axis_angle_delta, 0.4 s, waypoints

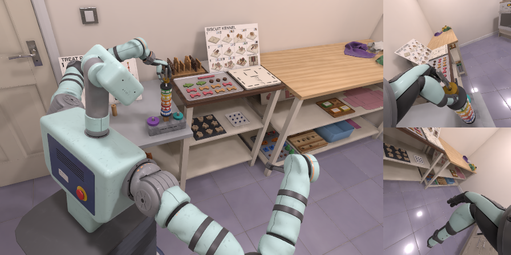R 430 -499 268, 0 0 -100, 100 0 0, 81, tips 13 -10 103, 18 89 104, 3 90 105. L 579 205 311, -2 -37 -93, -99 14 -3, 17, tips 14 -19 104, 12 -59 105, 5 -38 52. Base. Camera -212 -526 942, 62 43 -65, 62 -78 8

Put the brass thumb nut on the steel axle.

right position: 0.0 0.0 0.0; rotation: -0.85 -0.52 -0.01 0.1; thumb: 0.0 0.0 0.0; index: 0.0 0.0 0.0
left position: 0.0 0.0 -1.7; rotation: 0.77 0.63 -0.07 0.1; gripper: 0.2; thumb: 0.0 -0.7 -0.1; index: 0.2 0.7 -0.1; middle: 0.0 0.0 0.0
base: 0.0 0.0 0.0
